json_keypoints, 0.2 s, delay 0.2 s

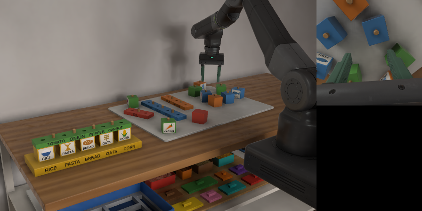R 702 -203 105, -1 1 -100, 66 75 0, 60. Base. Camera -518 902 541, 79 -52 -33, -55 -83 1
{"arm": {"points": [703.1, -203.8, 225.1, 675.7, -233.0, 105.1, 728.7, -173.4, 105.0]}, "base": [0.0, 0.0, 0.000]}

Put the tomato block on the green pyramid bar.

{"arm": {"points": [729.5, -296.1, 212.4, 705.2, -328.0, 92.5, 753.6, -264.5, 92.3]}, "base": [0.0, -0.2, 0.000]}
